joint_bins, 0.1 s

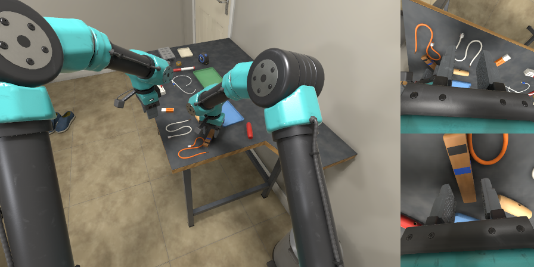R joints -20 57 91 -28 43 64, 674 -28 833, 0 0 -100, 36 93 0, 41. L joints -11 35 101 -25 52 -28, 632 206 980, 0 0 -100, 83 56 0, 34. Camera 49 2 1500, 67 2 -74, 3 -100 0

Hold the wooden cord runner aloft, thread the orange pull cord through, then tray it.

129 129 128 127 127 128 110 128 128 128 128 128 128 92
